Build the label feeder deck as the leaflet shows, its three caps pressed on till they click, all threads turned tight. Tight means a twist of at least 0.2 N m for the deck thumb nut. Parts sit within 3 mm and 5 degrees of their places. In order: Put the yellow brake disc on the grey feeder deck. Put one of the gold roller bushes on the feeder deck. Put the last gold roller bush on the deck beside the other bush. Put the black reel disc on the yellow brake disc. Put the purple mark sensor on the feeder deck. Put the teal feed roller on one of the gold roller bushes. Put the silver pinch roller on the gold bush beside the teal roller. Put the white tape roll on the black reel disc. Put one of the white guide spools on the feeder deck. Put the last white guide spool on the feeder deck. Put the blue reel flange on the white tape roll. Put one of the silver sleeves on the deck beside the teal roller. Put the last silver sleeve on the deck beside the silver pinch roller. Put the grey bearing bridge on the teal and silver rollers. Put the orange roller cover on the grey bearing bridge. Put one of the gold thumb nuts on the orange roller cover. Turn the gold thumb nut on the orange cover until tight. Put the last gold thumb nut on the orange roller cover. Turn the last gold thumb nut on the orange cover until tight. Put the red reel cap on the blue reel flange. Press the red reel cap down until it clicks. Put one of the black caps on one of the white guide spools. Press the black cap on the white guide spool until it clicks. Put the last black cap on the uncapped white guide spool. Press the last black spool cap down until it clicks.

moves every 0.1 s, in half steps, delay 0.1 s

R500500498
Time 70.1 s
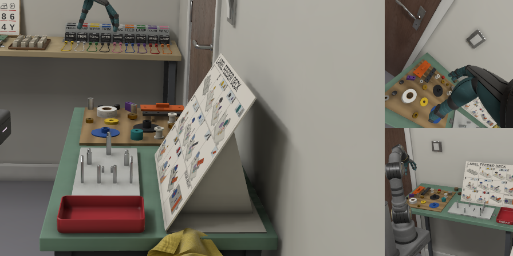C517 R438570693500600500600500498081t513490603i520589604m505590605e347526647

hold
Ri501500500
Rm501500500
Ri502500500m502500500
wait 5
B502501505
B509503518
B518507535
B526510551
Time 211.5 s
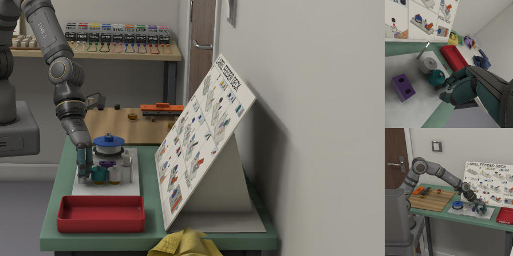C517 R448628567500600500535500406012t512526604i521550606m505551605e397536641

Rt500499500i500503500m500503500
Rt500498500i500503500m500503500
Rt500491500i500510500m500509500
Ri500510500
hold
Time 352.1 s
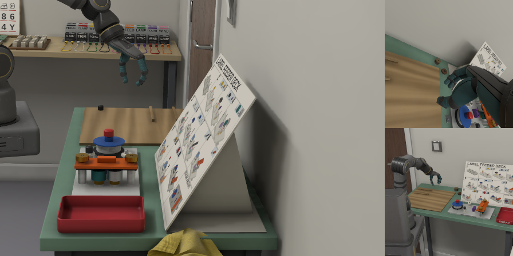C517 R465600666502600501587498451032t513517604i520561605m506561605e369527655

R417576688499500504500
R407576659
R408570628500500502500
R415558597
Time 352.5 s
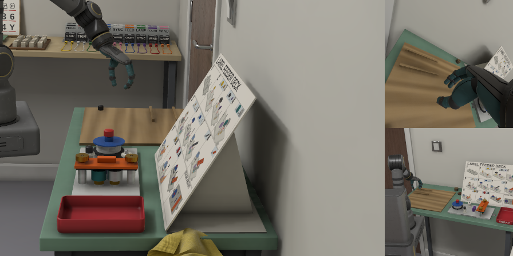C517 R453612700501600500587499451032t513517604i520561605m506561605e375527667

R431546568
R449532543
R472518522
hold
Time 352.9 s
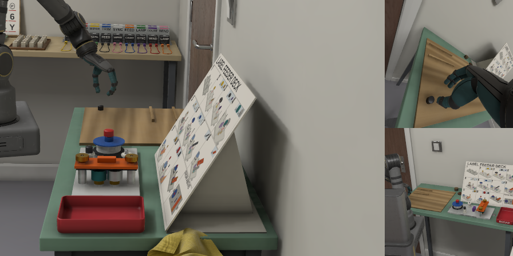C517 R440621713501600500587499451032t513517604i520561605m506561605e377527674

R498502501
hold
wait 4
R503498497
hold
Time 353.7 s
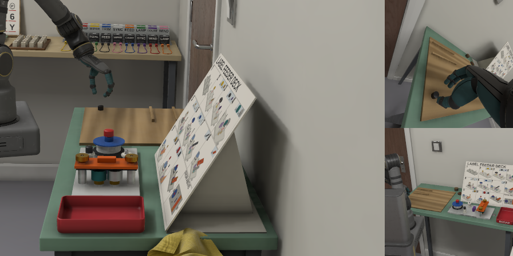C517 R438622715500600500587500451032t513517604i520561605m506561605e377527675

hold
hold
hold
R500514498
R500526498
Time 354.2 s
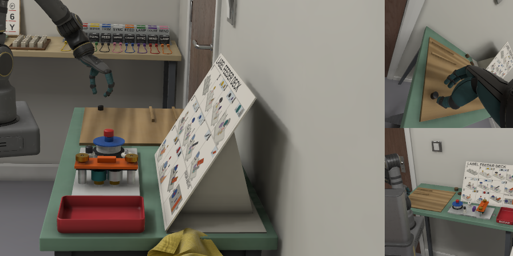C517 R438622714500600500587500451032t513517604i520561605m506561605e377527674

R500536498498500501500
R500534500
R500524500
hold
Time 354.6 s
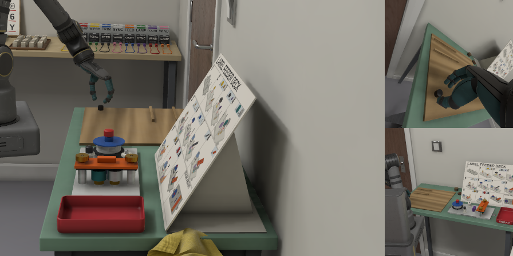C517 R438627714500600499587500451032t513517604i520561605m506561605e378528678

hold
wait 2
R502506499t500506500i500496500m500495500
R502514499
R504520499502502500500i500496500m500495500
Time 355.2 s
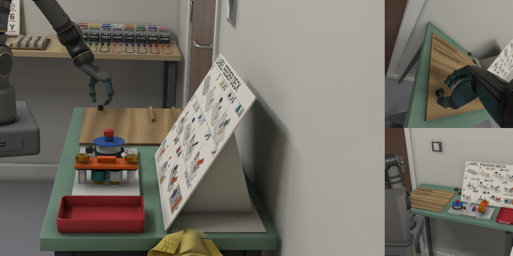C517 R438628714500600499587500451030t513518605i520560605m506561605e379528679

R502518500t500505500i500496500m500495500
R502514500i500496500m500495500
R502510500t500504500i500496500m500495500
R502506499t500504500i500496500m500495500
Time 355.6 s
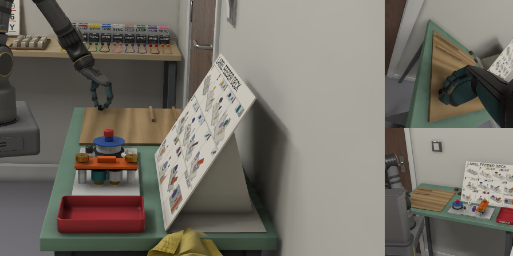C517 R438631714500600500587500450017t513525605i520555605m506554605e380529681

Rt499504500i500496500m500495500
R500502498t499499500i500496500m499500500
Ri500495500
Rt500504499i500499500m500497499
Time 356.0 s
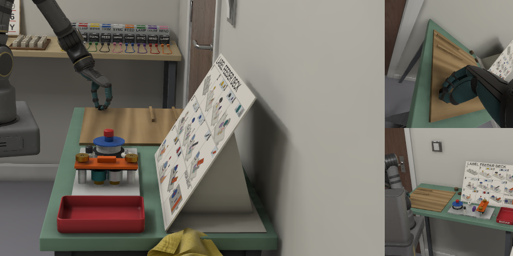C517 R438632714500600500587500450013t513526605i520551605m506551606e380529682

Rt501509497i500499499m500495498
Rt501510498
R502496499t501510498i499498499
R503474497i499497499m500495498
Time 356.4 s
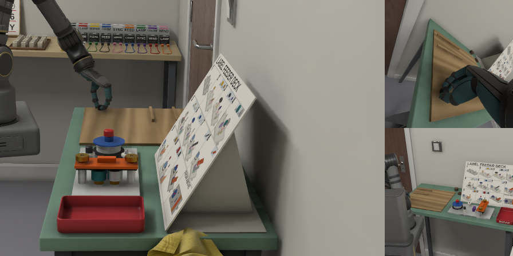C517 R438632714500600500587500450011t513527604i520551605m505550605e380529682

R504452491i499496499
R514434468
R523434440
R536446408
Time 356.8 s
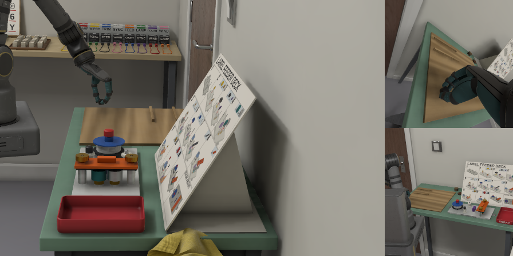C517 R439626713500600500587500450010t513528605i520550605m506550605e378528677

R544462385500500500500
R549476372t501510497m499494498
R550484366t501511496i499495498
R549488364m499493497
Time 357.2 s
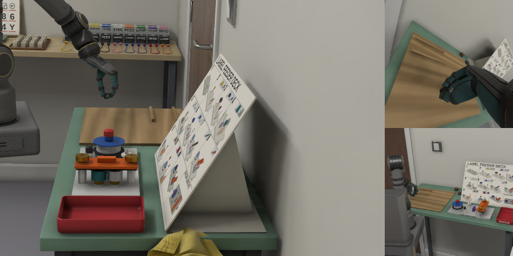C517 R444619699500600501587501450010t513528605i520550605m506550605e373526664

R547490361
R543490360
R539490359e484504472
R535488360
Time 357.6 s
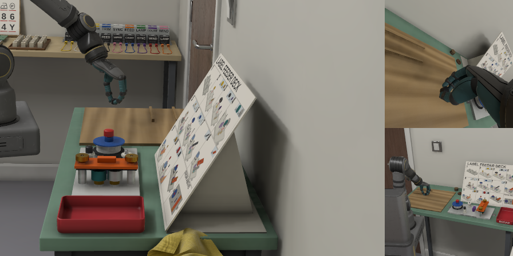C517 R453616673499600501587501450009t514528604i520550605m505549605e369527657

R531488359
R530488357
R528488357
R527488358
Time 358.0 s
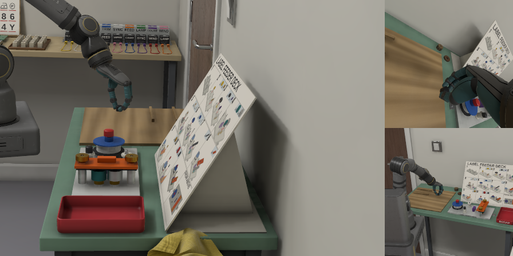C517 R459615649499600501587501450009t514528604i520550605m505549605e368527654

R527490360e540500503
R526488373
R523486384
R521488394
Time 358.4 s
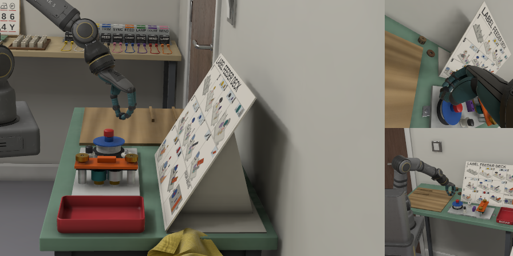C517 R463613627499600502587501450009t514528604i520550605m505549605e373527654

R518494389498500500500
R519504383
R518520389
R516536407t499509497i499496499m500495498
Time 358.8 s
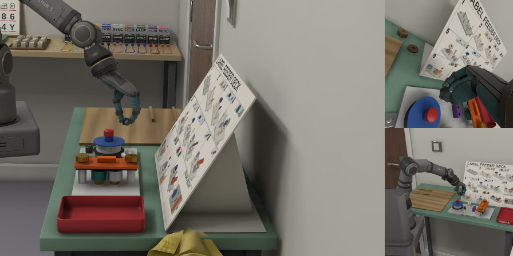C517 R467611608500600501587500451009t514528604i520550605m505549605e376531642

R510548441t499510497m500494498
R505548470
R502536490
Rt500509497
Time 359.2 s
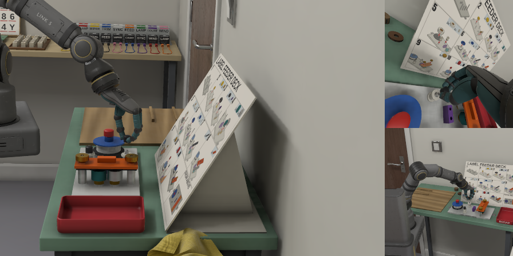C517 R469618596500600501587501451010t513528604i520550605m505550606e379537631

hold
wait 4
R500498502
hold
hold
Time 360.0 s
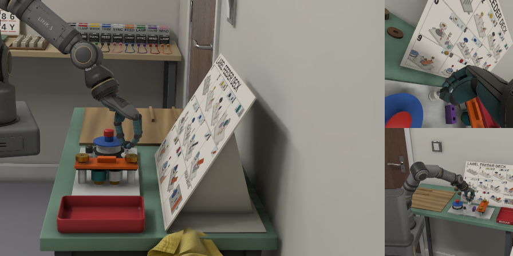C517 R469620595500600500587500450010t513528604i520550605m505549606e380537631

R501500502
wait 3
R500502500
R500504502
R500508502
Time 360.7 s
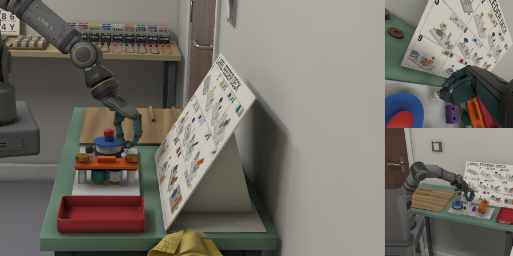C517 R469620596500600500587500450010t513528604i520550605m505549606e380537631

R501512502
R502518500
R502522500
R500518500
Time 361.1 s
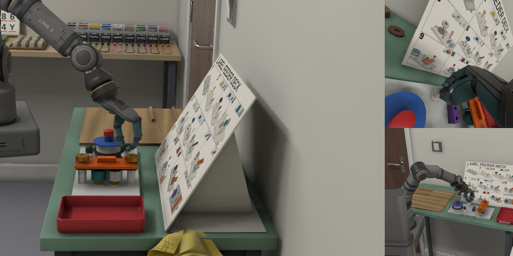C517 R469622596500600500587500450009t513528604i520550605m505549606e380537631

Rt501510497m500493496
hold
Rm500493497
hold
